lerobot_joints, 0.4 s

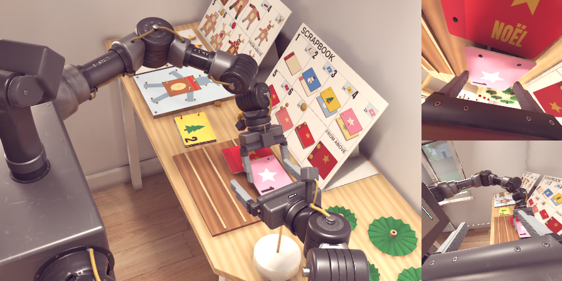R joints 59 42 -25 119 -60 26 -99, 461 -104 320, -3 98 -19, 100 4 3, 110. L joints 93 27 -108 75 -46 31 56, 623 113 53, -3 -59 -81, 100 -5 0, 97. Torso joints 627. Camera 60 -712 1078, 31 66 -68, 91 -42 1
{"right_j1.pos": 59.2, "right_j2.pos": 41.7, "right_j3.pos": -25.4, "right_j4.pos": 118.8, "right_j5.pos": -60.5, "right_j6.pos": 26.3, "right_j7.pos": -99.2, "right_grip.pos": 100, "left_j1.pos": 93.4, "left_j2.pos": 26.6, "left_j3.pos": -107.7, "left_j4.pos": 74.9, "left_j5.pos": -45.6, "left_j6.pos": 30.6, "left_j7.pos": 55.6, "left_grip.pos": 88, "t1.pos": 627.0}

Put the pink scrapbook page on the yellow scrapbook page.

{"right_j1.pos": 59.1, "right_j2.pos": 41.8, "right_j3.pos": -25.3, "right_j4.pos": 118.8, "right_j5.pos": -60.5, "right_j6.pos": 26.3, "right_j7.pos": -99.2, "right_grip.pos": 100, "left_j1.pos": 96.1, "left_j2.pos": 38.4, "left_j3.pos": -111.4, "left_j4.pos": 81.7, "left_j5.pos": -46.2, "left_j6.pos": 34.4, "left_j7.pos": 49.2, "left_grip.pos": 86, "t1.pos": 627.2}
